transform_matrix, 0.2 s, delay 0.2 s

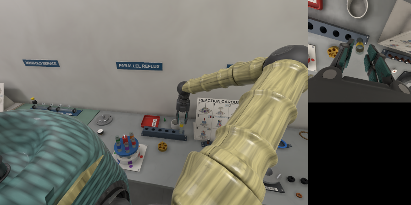R 784 -154 173, 0 0 -100, 13 -99 0, 37. Base. Camera 24 -238 789, 79 29 -54, 32 -95 -4
matrix: 0.992 0.125 -0.004 0.784 0.125 -0.992 -0.001 -0.154 -0.004 0.000 -1.000 0.173; gripper: 0.037
base: 0.000 0.000 0.000

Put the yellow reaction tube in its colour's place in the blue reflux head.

matrix: 0.992 0.126 -0.002 0.783 0.126 -0.992 -0.001 -0.154 -0.003 0.001 -1.000 0.142
